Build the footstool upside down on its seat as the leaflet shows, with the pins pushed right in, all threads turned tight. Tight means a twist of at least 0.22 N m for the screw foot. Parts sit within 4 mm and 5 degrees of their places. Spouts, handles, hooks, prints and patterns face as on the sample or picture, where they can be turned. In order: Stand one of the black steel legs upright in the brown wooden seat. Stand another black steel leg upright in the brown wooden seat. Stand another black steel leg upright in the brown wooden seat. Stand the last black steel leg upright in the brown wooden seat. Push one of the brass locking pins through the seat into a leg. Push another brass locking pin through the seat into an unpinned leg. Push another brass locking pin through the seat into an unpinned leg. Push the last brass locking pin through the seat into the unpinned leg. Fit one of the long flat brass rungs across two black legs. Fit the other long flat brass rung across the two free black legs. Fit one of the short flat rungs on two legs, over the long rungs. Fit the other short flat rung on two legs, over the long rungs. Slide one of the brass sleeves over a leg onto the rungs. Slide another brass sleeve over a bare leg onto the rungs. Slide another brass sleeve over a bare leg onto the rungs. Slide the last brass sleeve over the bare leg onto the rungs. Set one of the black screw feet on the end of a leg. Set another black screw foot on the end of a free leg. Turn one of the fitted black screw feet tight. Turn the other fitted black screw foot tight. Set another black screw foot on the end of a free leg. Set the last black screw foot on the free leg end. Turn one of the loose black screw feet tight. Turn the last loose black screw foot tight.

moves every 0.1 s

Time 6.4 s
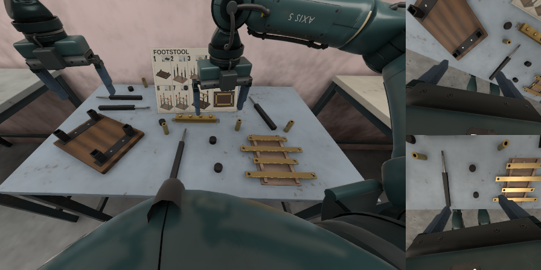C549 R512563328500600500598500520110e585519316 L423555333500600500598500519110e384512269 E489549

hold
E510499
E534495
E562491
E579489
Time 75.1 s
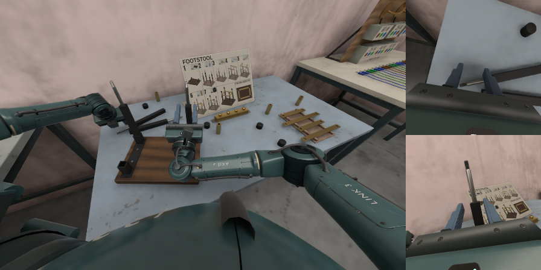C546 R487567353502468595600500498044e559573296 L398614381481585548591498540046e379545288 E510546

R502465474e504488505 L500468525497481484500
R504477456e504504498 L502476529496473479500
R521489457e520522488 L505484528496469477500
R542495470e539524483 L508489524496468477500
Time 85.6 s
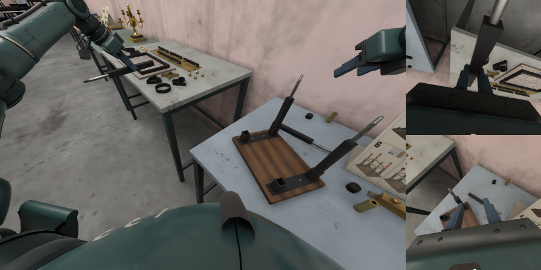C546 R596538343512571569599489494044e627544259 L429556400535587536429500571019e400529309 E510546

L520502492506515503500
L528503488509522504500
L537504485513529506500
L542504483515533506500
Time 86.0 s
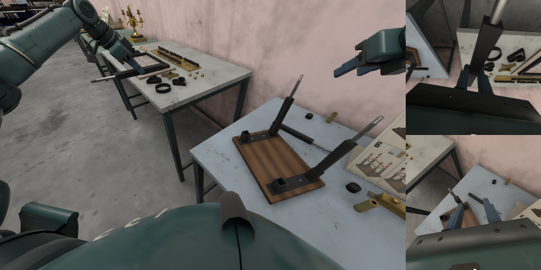C546 R596538343512571569599489494044e627544259 L440557396540584535455485588019e397532307 E510546

L545505482516534507500
L545505482518534507500e496506497
L545505482519534507500
L545505481519534506500
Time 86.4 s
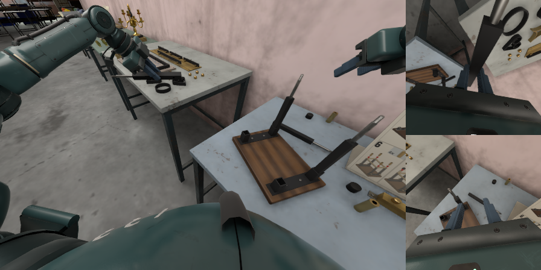C546 R596537343512571569599489494044e627544259 L459560388549580534503459591019e396535306 E510546

L546505481520533506500
L546505481521533506500
L545505482522532506500
L544504482523531506500e507505506
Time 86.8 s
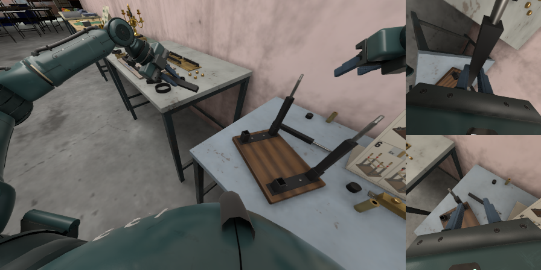C546 R596537343512571569599489494044e627544259 L478562380558575532545438564019e398539308 E510546

L545505482524531506500e509505506
L545505481524531506500e510505507
L545506481525530505500
L545504482526529505500
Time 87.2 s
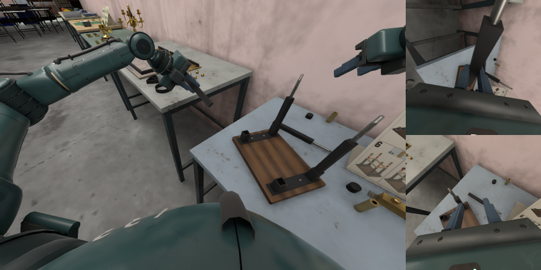C546 R596537343512571569599489494044e627544259 L497564373566569530569429514019e402541311 E510546

L545504482527529505500
L545504482527528505500
L545505481528527504500
L545505481529527504500e519505509
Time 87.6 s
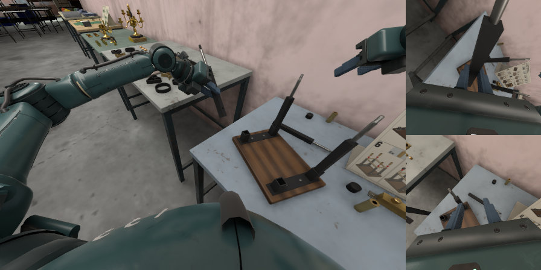C546 R596537343512571569599489494044e627544259 L516566365573562527568439459019e410545315 E510546

L544505481529526504500
L544504482530525504500
L544506482530524503500
L542507482530523503500
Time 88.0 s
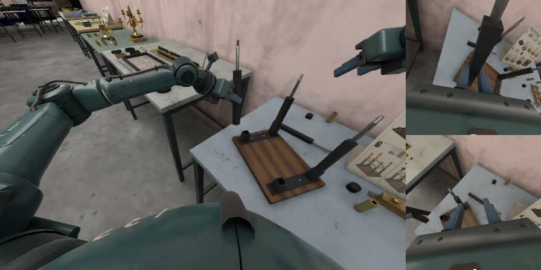C546 R596537343512571569599489494044e627544259 L532569358579556525550465421019e419548319 E510546

L536511484526519503500
L529514488521515502500
L517517493513509501500e512506502
L507516497506504500500
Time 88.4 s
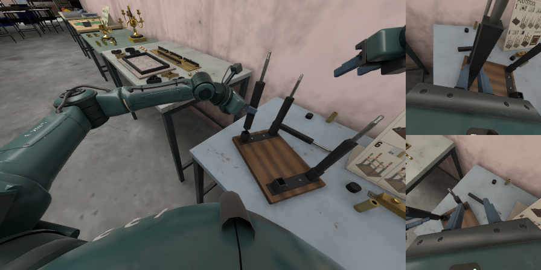C546 R596537343512571569599489494044e627544259 L546575352583550523527498404019e427551321 E510546

L501509499
hold
hold
hold
hold
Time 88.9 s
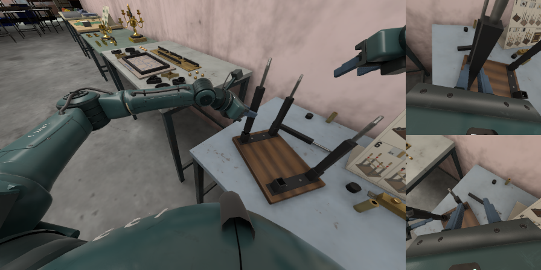C546 R596537343512571569599489494044e627544259 L547577352584550523526500404019e428553321 E510546

L500503501
L500506501500500499500
L500509501
L500508501
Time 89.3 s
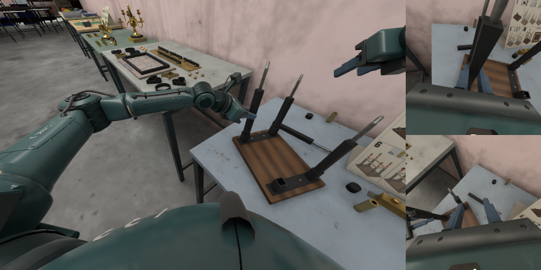C546 R596537343512571569599489494044e627544259 L547580352584549523526499404019e428554320 E510546

L500509500
L500510499
L499515500
L500518500
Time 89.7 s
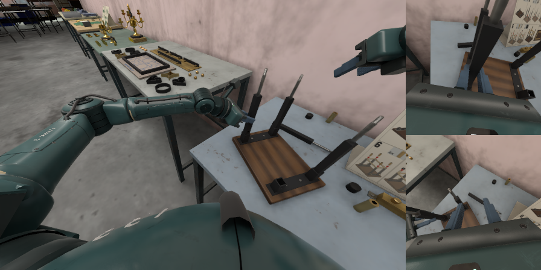C546 R596537343512571569599489494044e627544259 L547585352584549523527499404019e428557320 E510546

L500520499
L500518499
L500513500
L500509500
